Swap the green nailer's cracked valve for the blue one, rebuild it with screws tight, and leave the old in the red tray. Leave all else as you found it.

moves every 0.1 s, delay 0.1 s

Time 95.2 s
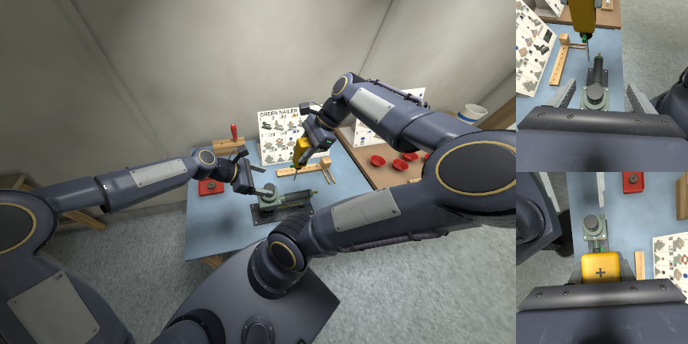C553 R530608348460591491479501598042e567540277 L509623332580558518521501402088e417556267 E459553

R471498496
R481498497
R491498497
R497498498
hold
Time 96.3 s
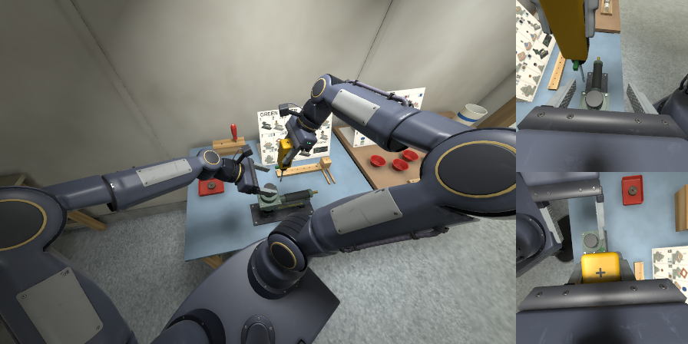C553 R521608347460591491479501598042e567540279 L514623333580558517521500402088e420556269 E459553

L510499500
L509499500
L508499500500500500500
L506499499
L502499499
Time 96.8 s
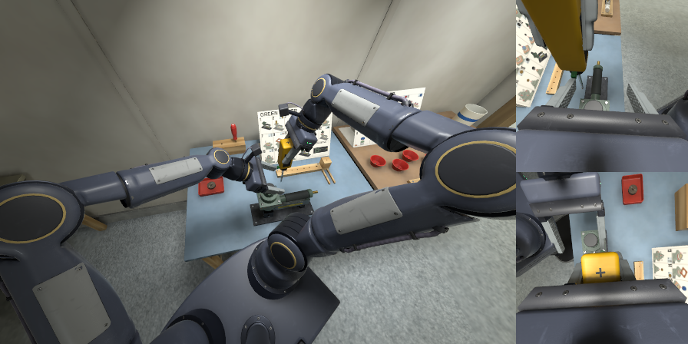C553 R521608347460591491479501598042e567540278 L520624334580558518521500402088e424557272 E459553

hold
hold
L494499497
L485499495
L472500493e483497488
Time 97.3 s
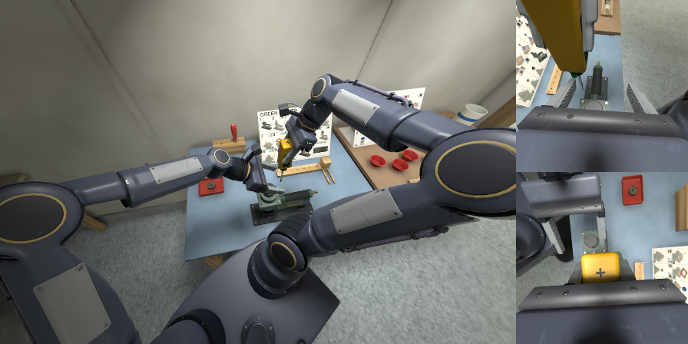C553 R521608347460591491479501598042e567540278 L518623334580558517521500402088e424557271 E459553

R499499498 L460499492500500500522e476496483
R493501497 L453498491e472497480
R487504496 L451497492e472498479
R486507495 L451497494
R489509496 L451496495
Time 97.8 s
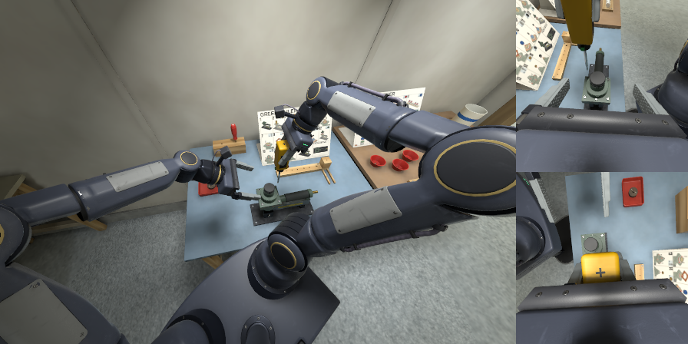C553 R517610346460591491479501598042e566539279 L496623330580558518521500402110e412555262 E459553

R494510497 L452496496
R498510498 L455496496
R500505498 L466497497
L479498497
L490499498
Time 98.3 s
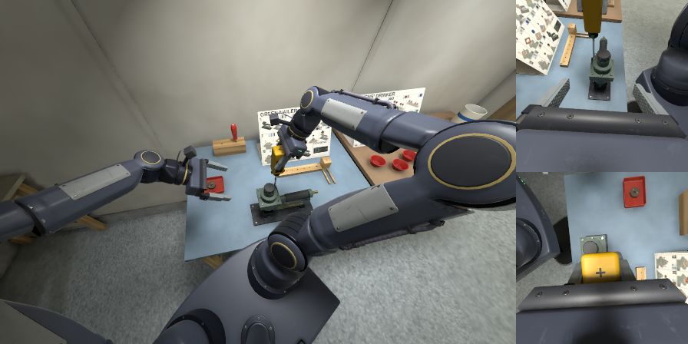C553 R515615346460591491479501598042e566539281 L475621329580558518521500402110e402555252 E459553

hold
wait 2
R500499498
hold
R500500498
R500501498
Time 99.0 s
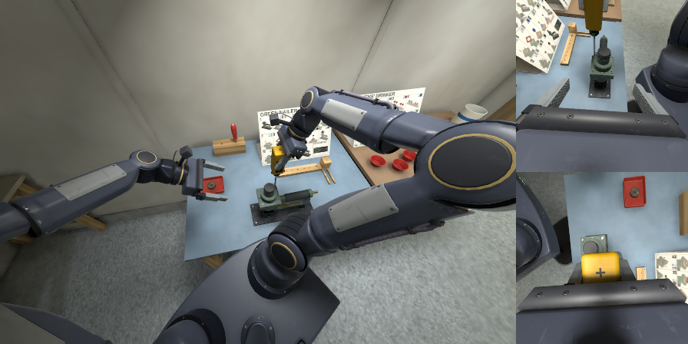C553 R515615346460591491479500598042e565539281 L473621329580558517521500402110e401556251 E459553

R500502498
R500503498
R500504498
R500505499
hold
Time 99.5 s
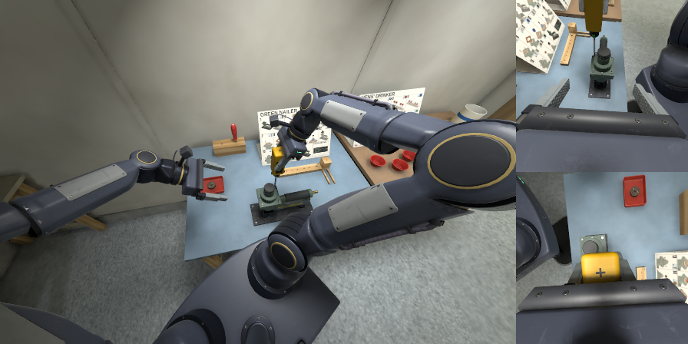C553 R515616346460591491479500598042e565539281 L473621329580558517521500402110e401556252 E459553

R499506498
R499506498
hold
R500506498
hold
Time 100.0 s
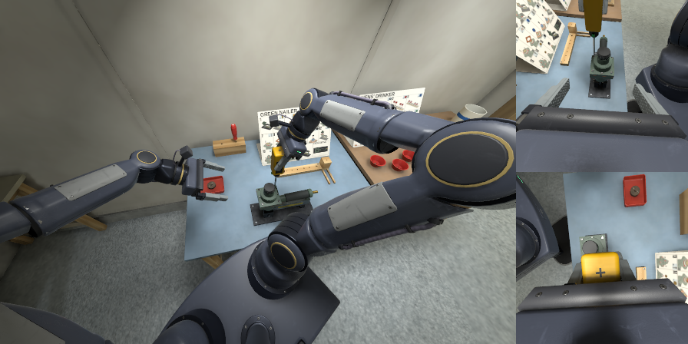C553 R515616346460591491479500598042e565539282 L473621329580558517521500402110e401556252 E459553

hold
R499506498
R499506498
hold
R500506498
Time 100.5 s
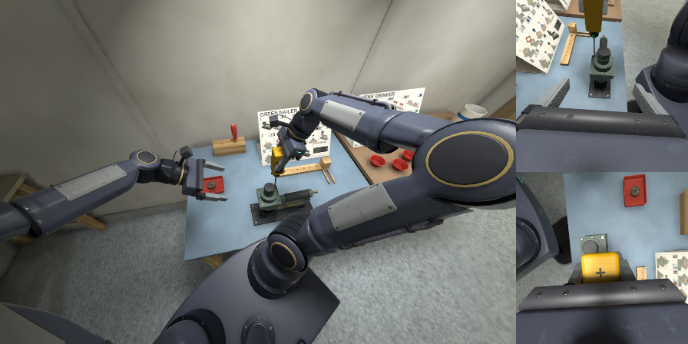C553 R515616346460591491479500598042e565538282 L473621329580558517521500402110e401556252 E459553

R500506498
hold
R499507498
hold
hold
